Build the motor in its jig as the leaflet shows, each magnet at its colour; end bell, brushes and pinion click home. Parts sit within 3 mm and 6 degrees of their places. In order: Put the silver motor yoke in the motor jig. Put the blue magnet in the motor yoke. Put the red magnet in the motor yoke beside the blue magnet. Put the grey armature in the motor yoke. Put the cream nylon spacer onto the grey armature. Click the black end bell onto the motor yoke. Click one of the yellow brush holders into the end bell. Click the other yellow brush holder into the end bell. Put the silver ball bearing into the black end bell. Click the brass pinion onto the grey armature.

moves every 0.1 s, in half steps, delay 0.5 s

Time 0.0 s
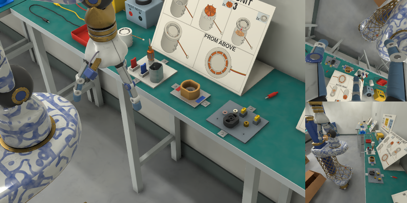C542 R461673453499600500431499572142t500418647i571541647m429541647e381607462

hold
B503498500
B512494500
B523488501
B531483501
B536481501
B539479501
B538480501
B533483501
B524487501
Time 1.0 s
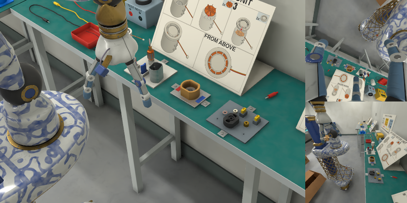C542 R469673455499600500430499572142t500418647i571541647m429541647e387607463

B514492501
hold
hold
hold
hold
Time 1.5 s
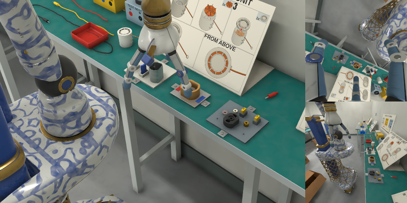C542 R490673462499600500430499572142t500418647i571541647m429541647e408607470

hold
hold
R499502514500502500500t500505500i495497500m505497500
R497508532500506500500t500511500i491495500m509495500
R495522552500510500500t500512500i490494500m510494500
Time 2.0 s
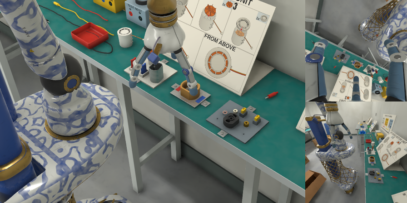C542 R493673462499600500430499572142t500418647i571541647m429541647e412607471

R494536566500514500500t500510499i491495499m509495499
R495544572502518500500t500507500i491495500m509495500
R494548576502518500500t500505500i490495500m510495500
R494550576502518498500t500505500i490494500m510494500
R492550576502518498500t500506500i490494500m510494500
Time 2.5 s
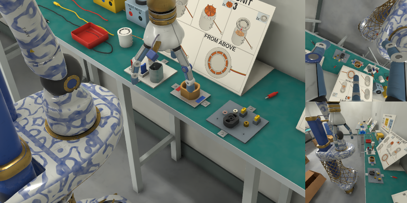C542 R492675467499600500432500574132t500426647i564537647m436537647e412607471

R491550578502520500500t500507500i490494500m510494500
R493550578502520500500t500508500i490494500m510494500
R493550578502518498500t500509500i490494500m510494500
R494550576502518498500t500509500i490494500m510494500
R491550578502520500500t500509500i496497500m504497500
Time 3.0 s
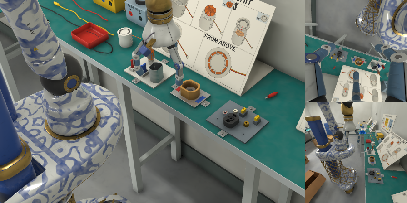C542 R490688488499600499446500584102t500437647i550529647m450529647e412606473

R493550578502518500500t500509500i495497500m505497500
R494550576502518498500t500512500
R493550578502520498500t500503499i493496498m507496498
R494550576502518498500t500513497i481489494m519489494
R493550578504518499500t500503500i500501500m500501500
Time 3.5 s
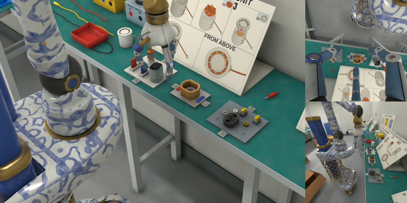C542 R488702509499600499462501593072t500450647i536520647m465520647e420605480

R493550578504518499500t500509499i494497499m506497499
R494550576502518500500t500498502i510506503m490506503
R494550576502518500500t500498501
R493550578502520498500
R493548572502518498500
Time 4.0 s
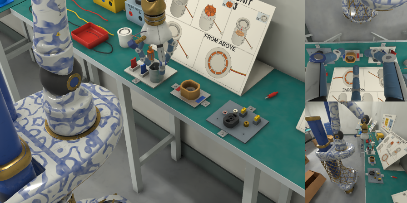C542 R486717530500600499480501598044t500464645i523513644m477513644e431605493

R495542562502514500500
R496534546502510500500
R498524530502506498500
R499510514
hold
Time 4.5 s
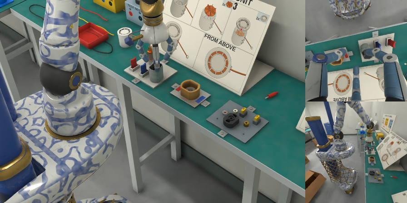C542 R484731551500600499498501600056t500464647i531518647m469518647e442609511

hold
hold
hold
hold
R502500500
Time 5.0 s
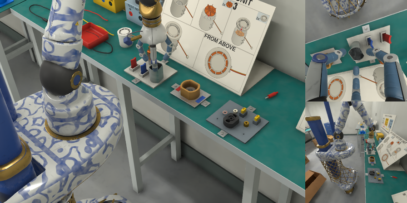C542 R483738560500600500505500600057t500463647i532519647m468519647e446614521

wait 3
R503508497
R505520495
R505524497500498500500
R500524498
R500520500
R500514500
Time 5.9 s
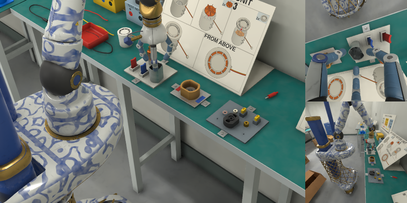C542 R483738560500600500505500600057t500463647i532519647m468519647e446614521

R500508500
hold
hold
Rt500503500i497498500m503498500
Rt500505500i495497500m505497500
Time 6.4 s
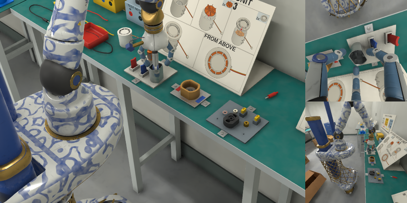C542 R484743559500600500504500600057t500463647i532519647m468519647e449616524

Rt500505500
Rt500505500i495497500m505497500
Rt500505500i495497500m505497500
Rt500505500i498499500m505497500
Rt500505500i501500500m505497500
Rt500502499i496498499m503498499
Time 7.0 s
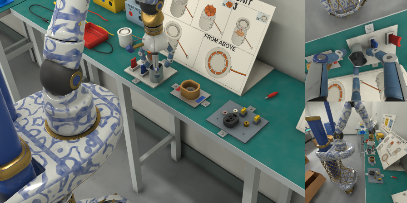C542 R484745559500600500504500600053t500466647i530517647m470517647e449617525

Rt500507497i489494496m508495496
Rt500509496i484491494m512493494
Ri486492495
Ri487492495m511495496
hold
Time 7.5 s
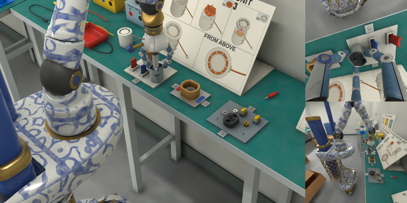C542 R484745559500600500504500600041t500472647i526515647m476514647e449616525

hold
R502486498500506500500
R505472495500516500500
R513466488502540500500
R525468479502562500500t500509497i486491494m513495495
R532472474500570502500t500510496i484490493m514494494
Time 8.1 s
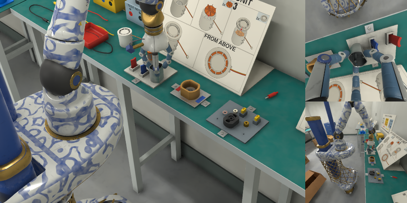C542 R484745559500600500504500600039t500473646i525515647m477513646e449617525

R533478470500570502500t500512495i483489492m516493493
R533482470500570500500i482489492m516493493
R535484469500570500500
R535486469500570500500
R535488469500570500500
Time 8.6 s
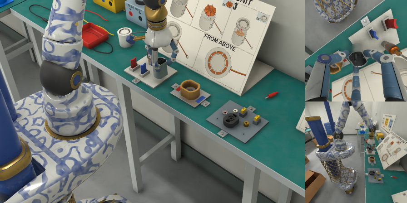C542 R488737556500600500539500592039t500473646i525514647m477513646e447614521

R537488469500570500500e502504511
R537490469500570500500
R535494469500570500500
R536496467500566500500
R530504474500548500500
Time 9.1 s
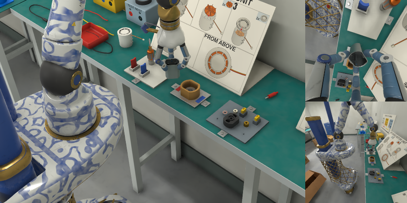C542 R498733548500600501589500546038t500474646i525514647m478513646e446613519

R520512484500530500500
R510510492498516500500
R503502497
hold
hold
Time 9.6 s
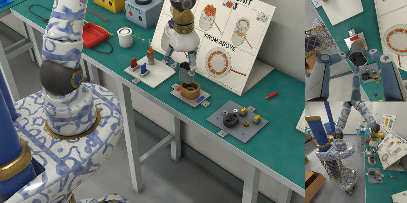C542 R508731539500600501599500483038t500474646i525514647m478513646e448615522

R500500500500498498500
R496502501501500496500
R492504500499502494500
R494506501
R498508500t500511496i481490492m516494493
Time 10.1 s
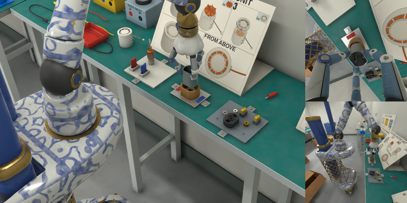C542 R510733537500600500596500473038t500474646i525514647m478513646e450616524

R500508498
R500508500
R500508500
R500508500
R500508500
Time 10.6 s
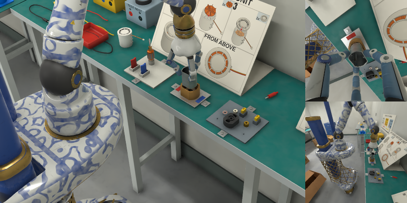C542 R508735538503600499596497473038t500474646i525514647m478513646e449616524

R500510500
R500510500
R500508500
R500508500
R500508500
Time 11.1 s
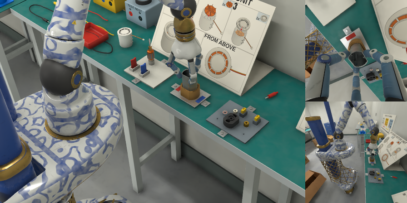C542 R509737537503600499596497473038t500474646i525515647m478513646e450617525

hold
hold
hold
R500500500t500506498i490494496m508497497
Rt500499500i499500500m501500500
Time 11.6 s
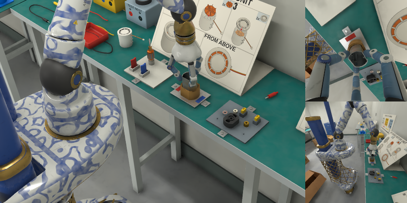C542 R509740537503600499596497473038t500474646i525515647m478513646e452618526

Ri501500500m499500500
Rt500498500i501501500m499501500
Rt500498500i501501500m499501500
Rt500497500i502501500m498501500
Rt500495500i504502500m494503500
Rt500495500i503501499m494503500
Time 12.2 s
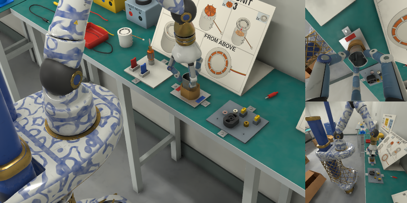C542 R509741537503600499596497473040t500473646i526515647m477514646e452618526

Rm496502500
hold
hold
hold
R500494500
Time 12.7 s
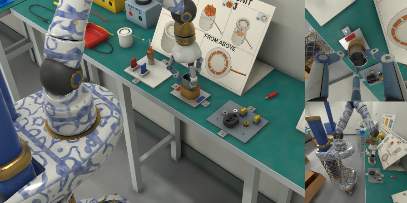C542 R509740537503600499596497473047t500469646i529517647m474515646e452618526

R498484500
R498478500
R500478500
R502484500
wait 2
R500500500
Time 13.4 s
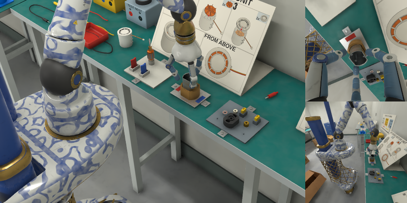C542 R509739538503600500596497473054t500465646i530517646m470518646e451617525

hold
R495496503500502500500t500505500i496498500m505497500
R487488512500504500500t500510500i491495500m509494500
R470486524500512500500t500511500i490495500m510494500
R448492540502522502500i493496500m506497500
R433502553502526502500t500507498i490494497m510494496
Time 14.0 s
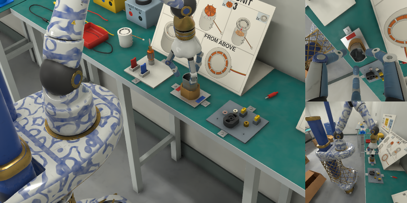C542 R509736537503600499596497473054t500465646i530517646m470518646e450616524

R426506560502530502500t500501500i499499500m502499500
R421508561502532502500t500503499i496498498m505497498
R423508561502532502500t500512495i486492493m514492493
R426512560501532504500t500499500i500500501m500500501
R428516556502530502500t500506498i492495497m508495497
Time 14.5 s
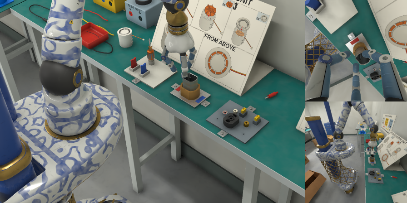C542 R502733543502600500593498464033t500476646i522513646m479512647e444614524

R443518545502524502500t500494504i508504505m492505505
R463520527502514502500m494504503
R483516515
R495508505502502500500t500498501i503502501
hold
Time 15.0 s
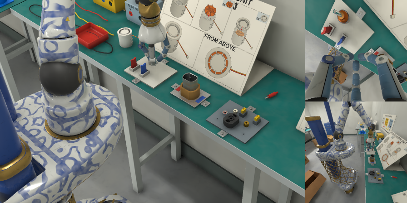C542 R481736560501600499578499437009t500485643i511506642m490506642e433615529

hold
R500498500
R500504500e497504505
R504514499e499510512
R505520497
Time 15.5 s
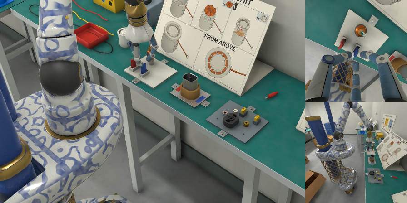C542 R472740567500600500569500428024t500480647i518510647m483510646e429617534

R502520498
R500518500
R500516500
R500512498
hold
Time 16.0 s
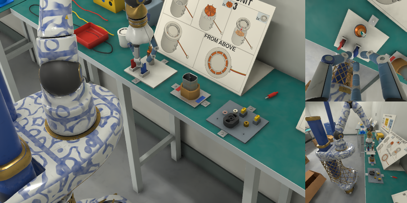C542 R472742567500600500569500428025t500479647i518510647m482510647e429618535

hold
hold
Rt500505500i495498500m504497500
hold
Rt500506500i495497500m504497500
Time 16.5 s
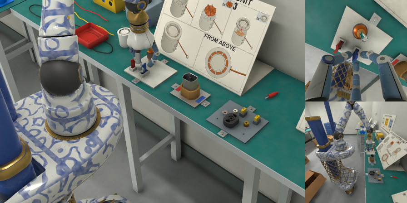C542 R473746566500600500569500428025t500479647i518510647m482510647e430620538

Rt500506500i495497500m505497500
Rt500505500i495497500m505498500
Rt500506500i495497500m505498500
Rt500506500i495497500m505497500
Rt500501499i499499499m505497499
Rt500504498i495496497m504497497
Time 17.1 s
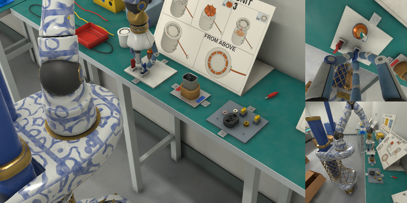C542 R473747566500600500569500428016t500484647i514508647m486508647e430620538

Rt500507495i492494494m508495494
Rm506495495
Rt500508496i495495497
Rt500507497m504495497
hold
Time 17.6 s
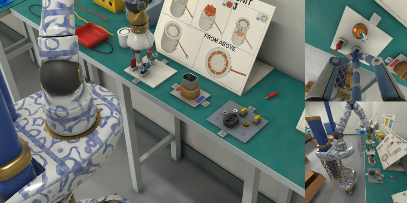C542 R473747566500600500569500428006t500490648i510506648m491506648e430620538

hold
R500486500
R502468498
R510450492
R524438483i497494497m504494497
